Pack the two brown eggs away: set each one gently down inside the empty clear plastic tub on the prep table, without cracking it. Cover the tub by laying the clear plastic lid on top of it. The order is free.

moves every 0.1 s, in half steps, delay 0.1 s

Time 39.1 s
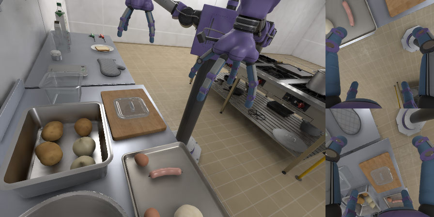C536 R477546472500600500572500431195t500390679i609500679m500609679r391500679 L560554367500600500428500569196t500610679i610500679m500390679r390500679

hold
Li503500499r497500499
Li513500495r487500495
Li523500489r477500489
Li529500483r471500483
Li523500484r477500484
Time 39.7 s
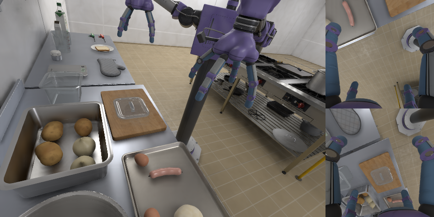C536 R477546472500600500572500431195t500390679i609500679m500609679r391500679 L560554367500600500428500569196t500610679i626500672m500390679r374500672

Li514500489r486500489
Li508500494r492500494
hold
hold
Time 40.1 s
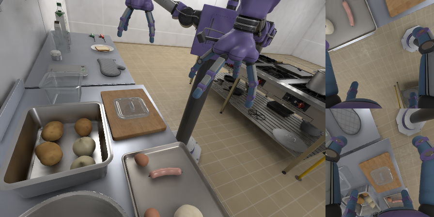C536 R477546472500600500572500431195t500390679i609500679m500609679r391500679 L560554367500600500428500569196t500610679i645500658m500390679r355500658

Rt500509504i495500502m500495502r505500502
Rt500544512i477502509m500477509r523501509
Rt500583508i450504512m499450512r550502512
Rt500610488i439505510m499439510r561503510
Rt500594472i443504503m499444503r556503503
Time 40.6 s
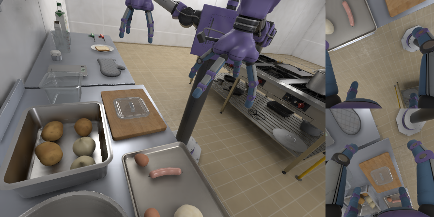C536 R477546472500600500572500431140t500431691i590502687m500590687r410501687 L560554367500600500428500569196t500610679i646500658m500390679r354500658

Rt500556474i465502499m500465499r535502499
hold
Rt500509493i492500499m500491499r509500499
Ri499498500r501499500
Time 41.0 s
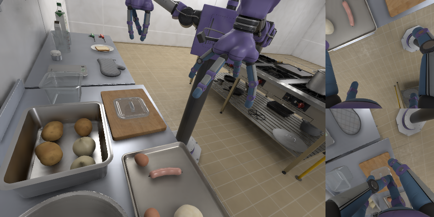C536 R477546472500600500572500431000t500523664i537505690m499537690r463504690 L560554367500600500428500569196t500610679i646500658m500390679r354500658

Rt500490507i507495500r502496499
Rt500490507i507495501r516497495
Rt500490507i507497500
Rt500489506i507499500r516499495
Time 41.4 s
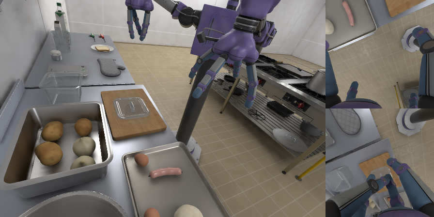C536 R477546472500600500572500431000t500519668i539501690m499533690r469501689 L560554367500600500428500569196t500610679i646500658m500390679r354500658

Rt500489506i507499500r515499494
Rt500489506r515500493
Rt500489505i507500500r515500493
Rt500489505i507500499r515501492
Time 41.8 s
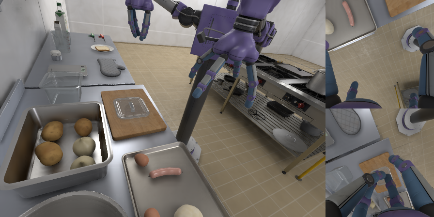C536 R477546472500600500572500431005t500507674i546500690m499532690r487499683 L560554367500600500428500569196t500610679i646500658m500390679r354500658

Rt500489505i507500499
Rt500489505i507500499
Rt500489505i507500499
Rt500489505i507500499
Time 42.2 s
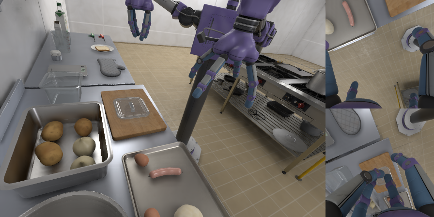C536 R477546472500600500572500431010t500503675i553500689m499532690r487496683 L560554367500600500428500569196t500610679i646500658m500390679r354500658

Rt500491504i505500499r512504494 Lt500499500m500501500
R500504490496502497500i505500499r512505494 L503502496500502502500t500488500m500512500
R500510476493504493500t500491504i505500499 L507506493501506504500t500488500m500512500
R499518459488504486500t500491503i505500499 L510512489503510507500t500489500m500511500
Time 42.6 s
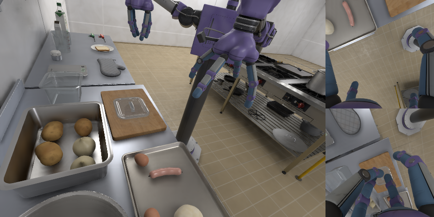C536 R477546471501600499572499430012t500501674i560500688m499532690r487495683 L560554367499600500428500570194t500607679i646500658m500393679r354500658

R499524447485508483500i504500499 L510516487503512509500t500494500m500511500
R497528435479510478500t500491503i502500499 L506522491500516510500t500495500m500511500
R498530427478512476500t500491503i500500499 L505526495498520512500t500495500m500511500
R499530423476512474500i498500499 L502528498498524512500t500494500m500511500
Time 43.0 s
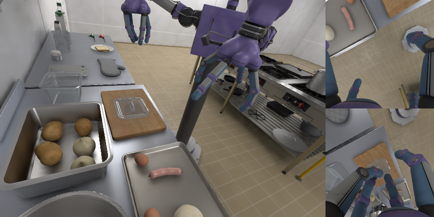C536 R477551460513598488567483428014t500499673i565500687m499532690r487494683 L562558365493600501435495576166t500594679i646500658m500409679r354500658

R499530421474514475500t500491503i497500499 L500530500498526512500t500493500m500511500
R501530421472514475500i497500499 L502532500496524512500t500492500m500511500
R501530421472512475500t500491503i497500499 L504534499494524511500t500492500m500511500
R501530423472512475500t500491503i497500499 L507532497494524511500t500492500m500512500
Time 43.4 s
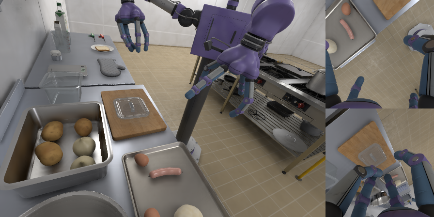C536 R477557443528591469554458427016t500496672i562500686m499532690r487494683 L562564365485599501451492587145t500586679i646500658m500422679r354500658

R501528423471514477500t500491503i497500499 L511530496494524513500t500492500m500512500
R502528425471514477500t500491502i497500499 L511530496494524513500t500492500m500512500
R502524427471514479500t500491502i497500499 L509532495494522513500t500492500m500512500
R501524433470516483500i497500498 L509532495494522513500t500492500m500512500
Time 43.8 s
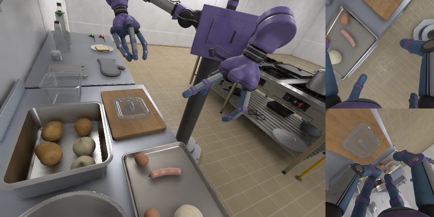C536 R478563427540577450538436433020t500492671i558500685m499532690r487494683 L564571364475597500469492595121t500576679i646500658m500435679r354500658

R500524437468520485500t500491502 L509530497492522513500t500489500m500512500
R501522443470520487500i497500498 L509530495492522513500t500488500m500513500
R500518449471522489500t500491502i496500498r512504494 L507532495492524513500t500488500m500513500
R497516459473524491500t500491501i496500498r511500493 L509532495494524513500t500487500m500513500
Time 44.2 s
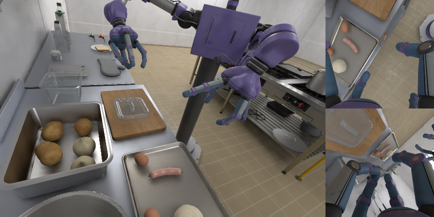C536 R478567413540559430522420445029t500484672i555500683m499532690r494500679 L565577363466594499486496599095t500564679i646500658m500449679r354500658

R495510469475524492500t500491501i496500498r511500493 L509528495494522513500t500487500m500513500
R488502474477526492500t500491501i496500498r511500493 L507528495492520513500t500487500m500506500
R480488476477526492500t500484505i496500498r509500494 L507530493492520513500t500487499m500506499
R471470481475526492500t500484506r506500495 L509530493492522513500t500487499m500504499
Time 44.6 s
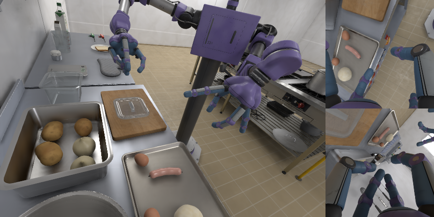C536 R476569405529543415508410457039t500473673i550500680m499532690r507500672 L566583362457590500503501600065t500548679i646500658m500464679r354500658

R467452480473524490500 L507530495492522513500t500496499
R466442482472522485500r502500497 L507530495492520513500t500495498i497500503m500512496r503500503
R466438482470520485500t500499500r502500497 L507528495492520513500t500496500i501500500m500501500r499500500
R468438485470520483500r502500497 L507526495492518511500t500497501
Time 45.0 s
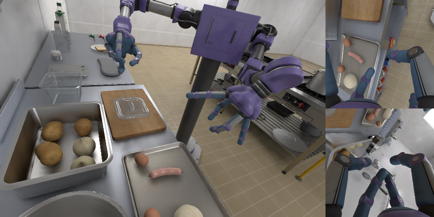C536 R468559401516524404494404474054t500458679i547500679m499532690r513500667 L568590361449586503519508598050t500538678i646500658m500469678r354500658

R472440485470520483500r503500497 L505522495494514511500t500498501i501500499r499500499
R482448485473522481500r503500497 L505518497494512509500t500499500m500502500
R494468485479522482500r502500497 L504516499495512507500t500492497i497500502m500512495r503500502
R505488485487522482500r502500497 L504514499495510505500t500498499i501500499m500503499r499500499
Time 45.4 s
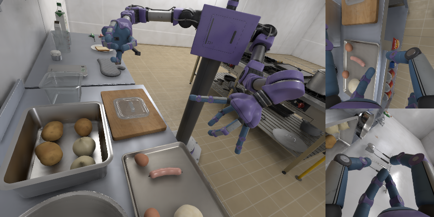C536 R462546397503503400480402496054t500458679i547500679m499532690r516500663 L569594360443582505529515594046t500534679i645500659m500469678r355500659

R517514483497522483500r501500497 L505512497497508506500t500500501i503500497m500496502r497500497
R528532480505518485500r502500497 L502510498497506506500i505500496m500492503r495500496
R536542476513514484500r502500497 L502506498i505500496r495500496
R541544472519510485500r502500496 L500502500
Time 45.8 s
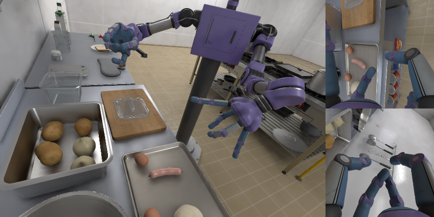C536 R464547394488501401468405503054t500458679i547500679m499532690r518500659 L569597360440579507535519592043t500532679i643500660m500470678r357500660

R546544465523506486500 Li501500499r499500499
R549544461525504486500r502500497 Li501500499r499500499
R552548458527502486500r502500496
R554550454529502485500
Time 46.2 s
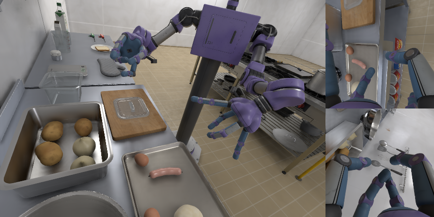C536 R474557387483517403457410491054t500458679i547500679m499532690r520500655 L569597360439579506535519592045t500533679i645500659m500468679r355500659

R555552452531502483500r502500497
R553552450533504483500r501500496
R549550447535504484500r501500496
R548550445535504484500r501500497
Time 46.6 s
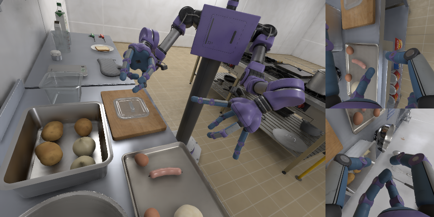C536 R485569377486540409447420473054t500458679i547500679m499532690r522500651 L569597360440579506535519592045t500533679i644500659m500468679r356500659

R542548440535504484500r502500496
R539546436535506484500r502500496
R537542433535506485500
R536540431535504487500r501500496
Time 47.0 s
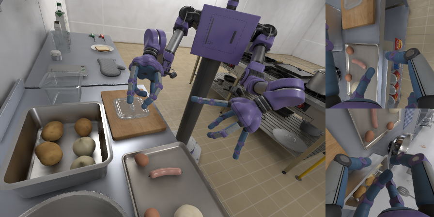C536 R495580364490563423437436456054t500458679i547500679m499532690r524500646 L569597360440579506535519592045t500533679i644500659m500468679r356500659

R530536432533504487500
R525532435528506488500r501500497
R519526444526506490500r501500496
R516520454522504491500
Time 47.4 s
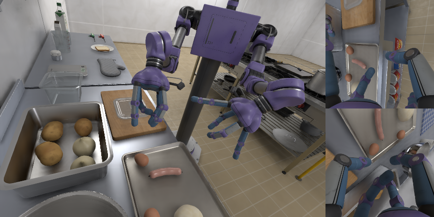C536 R502589350495580440430454445054t500458679i547500679m499532690r526500642 L569597360439579506535519592045t500533679i644500659m500468679r356500659

R512516465517504493500r501500496
R508514475513504494500r500500496
R507508485509502495500r500500496
Rr500500496
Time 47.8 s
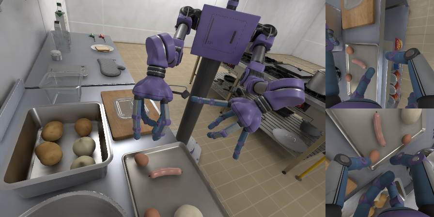C536 R505593342498588453426467441054t500458679i547500679m499532690r527500637 L569597360439579506535519592045t500533679i644500659m500468679r356500659

Rr501500496
R498500500r501500496
Rr501500496
Rr500500496
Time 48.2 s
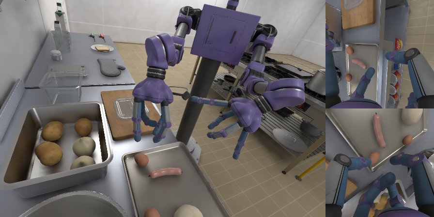C536 R505594341499589454426469441054t500458679i547500679m499532690r527500632 L569597360439579506535519592045t500533679i644500659m500468679r356500659

Ri495500501r500500496
Rr500500496
Ri489500497r500500496
Ri488500496r500500496
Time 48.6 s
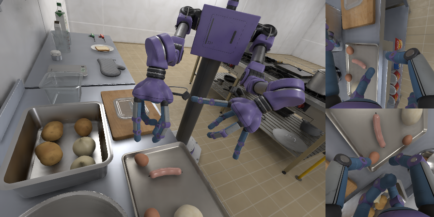C536 R505594341499589454426469441054t500458679i543500680m499532690r527500627 L569597360439579506535519592045t500533679i644500659m500468679r356500659

Ri489500496r500500496
Ri491500497r500500496
Ri491500497r500500496
Ri492500498r500500496
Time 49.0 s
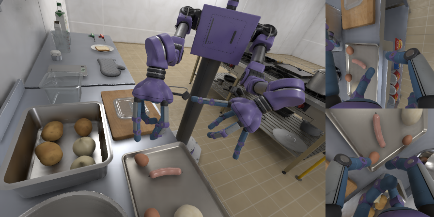C536 R505593341499589454426469441054t500458679i531500675m499532690r527500622 L569597360439579506535519592045t500533679i644500659m500468679r356500659

Ri492500498r499500496
Ri492500498r499500497
Ri492500497r499500497
Ri492500497r499500496
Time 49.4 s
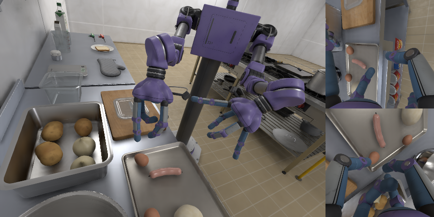C536 R505594341499589454426469441054t500458679i521500673m499532690r527500617 L569597360439579506535519592045t500533679i644500659m500468679r356500659

Ri492500497
R500504498i495500498
R499512496i495500498r500500499
R499520494i495500498
